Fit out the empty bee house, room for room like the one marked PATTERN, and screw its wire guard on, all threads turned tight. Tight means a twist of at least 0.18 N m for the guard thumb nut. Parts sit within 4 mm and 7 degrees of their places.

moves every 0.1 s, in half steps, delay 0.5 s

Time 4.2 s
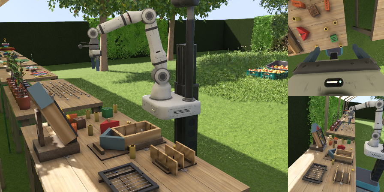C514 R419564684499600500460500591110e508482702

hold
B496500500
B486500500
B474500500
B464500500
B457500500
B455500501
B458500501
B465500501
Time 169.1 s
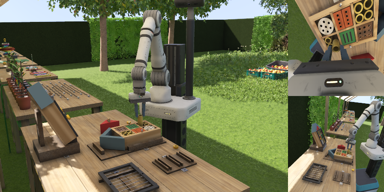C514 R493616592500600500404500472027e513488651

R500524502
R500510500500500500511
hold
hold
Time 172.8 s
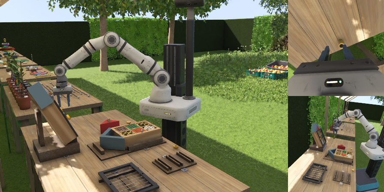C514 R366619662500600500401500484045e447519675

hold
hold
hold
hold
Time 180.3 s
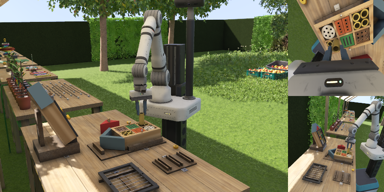C514 R495611586501600498404501473027e514487652

R502502504512500497500
R499504492525500494500
R496510484531500493500
R496512484531500493500
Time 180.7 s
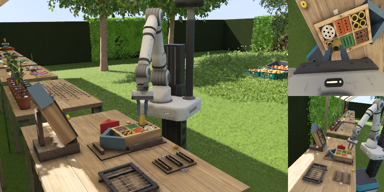C514 R496614590496597477404489474027e516485659

R497508490519500494500
hold
R500498502500500500500
hold
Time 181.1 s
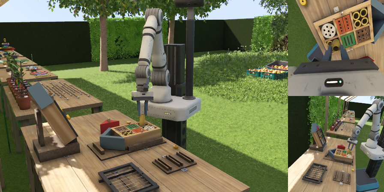C514 R496615590498599488404495473027e515487653

hold
R500520500
R500540500
R500548498
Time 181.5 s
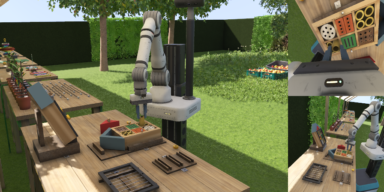C514 R495616588502600500404502473027e513489648

R500540500
R500524502
R500510500500500500511
hold
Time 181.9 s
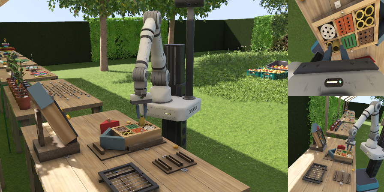C514 R495619588501600500404501472027e512491645

hold
hold
hold
hold
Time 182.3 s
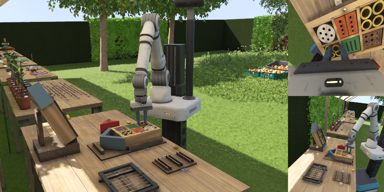C514 R495626588501600500404501472027e511493640

hold
hold
R496484504500500500496
R487468507
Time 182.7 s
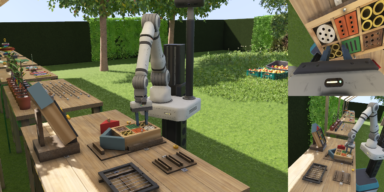C514 R495626588501600500404501472038e511493640

R470462519
R451466530500502500500
R428472543
R411478554500502502500
R402484559500502502500
R402490559502504502500
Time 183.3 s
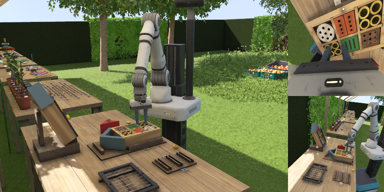C514 R493622589501600500404501472034e511491645

R406492555
R413492552
R423492547
R432496540500502502500
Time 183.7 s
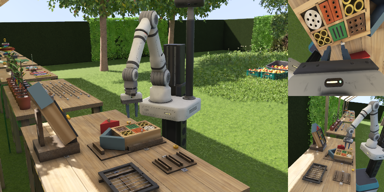C514 R477616598501600499403501474034e505488653

R447506531
R460514524
R477518514502500500500
R489520505
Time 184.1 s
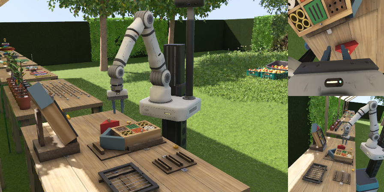C514 R457615610501600500403500475034e498488658

R498514500
hold
hold
hold
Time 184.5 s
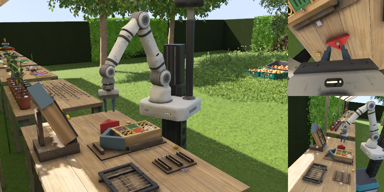C514 R447616616500600500403500476034e493490659

hold
hold
hold
R500518500
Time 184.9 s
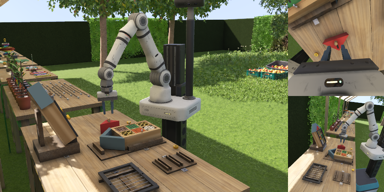C514 R446618616500600500403500476034e492491657

R500536500
R500548500
R500546500
R502532500
R500516500
hold
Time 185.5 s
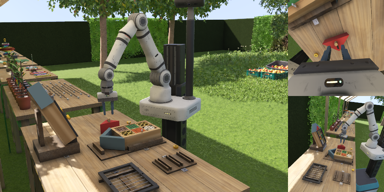C514 R446622616500600500403500476034e490492656

R500500500
R500498500500502500466
hold
R500500500
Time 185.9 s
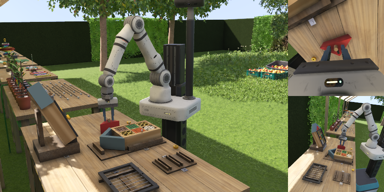C514 R446630616500600500403500476034e486495652

hold
hold
hold
hold
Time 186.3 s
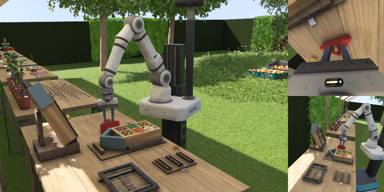C514 R446629616500600500403500477020e486495652

hold
R500480498500496500500
R500460496500492500500
R504438484500484500500
R507428469500472500500
R513426443500452500500
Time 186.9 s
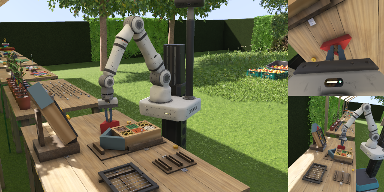C514 R446629616500600500403500477013e486495652

R520432421500434500500
R522448412500426500500
R520464412500422500500
R520476416498422498500
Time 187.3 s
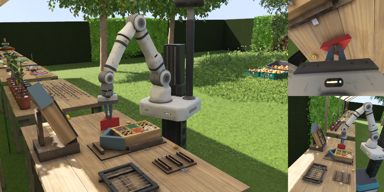C514 R447618613500600500406500465013e492491656

R520482416498422498500
R520486414498422500500
R520488412498422500500
R522492414500430500500
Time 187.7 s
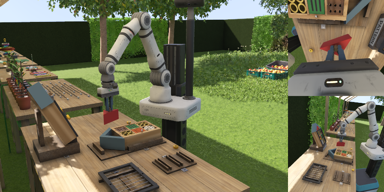C514 R451607598499600501431500428013e497491652

R520498420500440500500
R516508433498454500500
R513518451498468500500
R506524474
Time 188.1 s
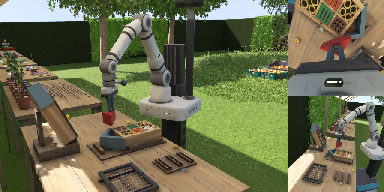C514 R456603579500600500482500402013e498495643

R503524492500496500500
R500516502
hold
hold
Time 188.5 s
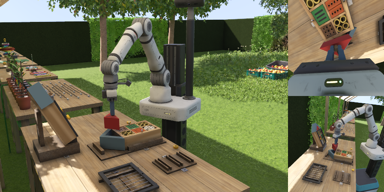C514 R460604563500600500523500403013e497500634

hold
hold
hold
hold
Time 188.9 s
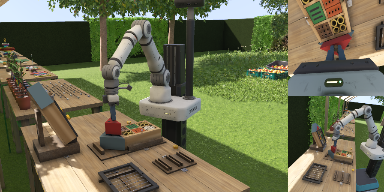C514 R460608561500600500527500404013e497502632

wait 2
R498506500503500494500
R498512498505500490500
R494512497505500492500
R492504497
R496504500500500502500
R500506500497500506500
R506512503495500508500
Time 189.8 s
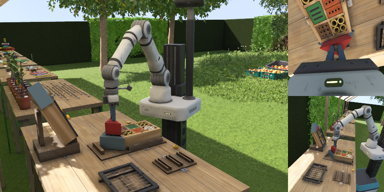C514 R460610561503600502527501404013e495504630

R508514505495500508500
R506510503
R502504500
hold
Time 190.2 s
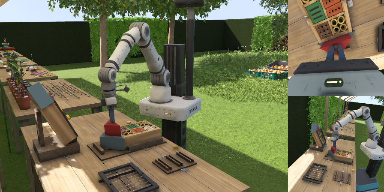C514 R459611561503600502527501404013e495504629

hold
R500518502
R500538502
R500554500
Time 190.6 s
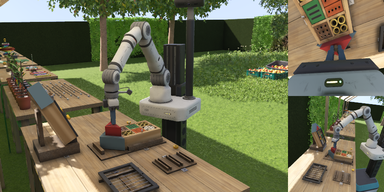C514 R460613561499600500527500404013e496504630

R502554500
R502538502
R500514502498500500513
R500502500
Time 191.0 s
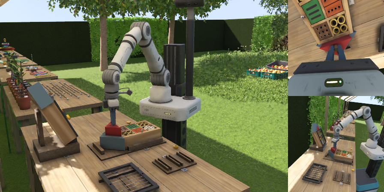C514 R460616561499600500527500404013e495505628

R500502500500500500500
hold
hold
hold
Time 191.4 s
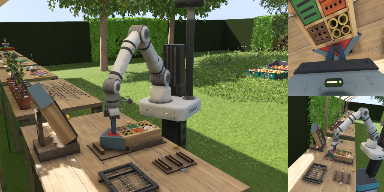C514 R460625561499600500527500404013e493508625

hold
hold
R500480500
R500462500
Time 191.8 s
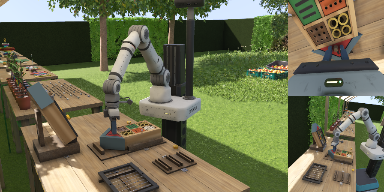C514 R460626561499600499527500404026e493508625

R500450500
R500450500
R500460500
R500470500
R500484500
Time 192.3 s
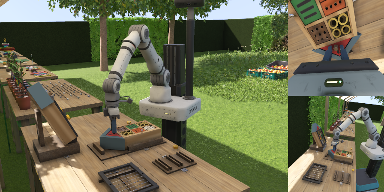C514 R460622561499600500527500404026e494507627

hold
hold
hold
B493500500
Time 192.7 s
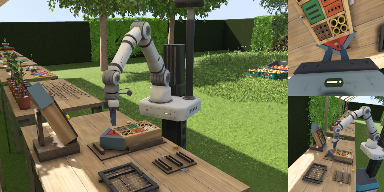C514 R460613561499600499527500404026e496503630

B481500500
B468500500
B458500500
B452500500
B450500500
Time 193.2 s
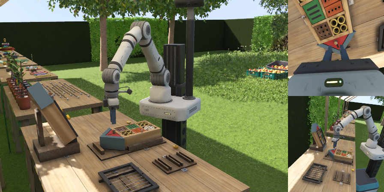C514 R461613562499600500527500404026e497503631

B451500500
B457500500
B467500500
B480500500
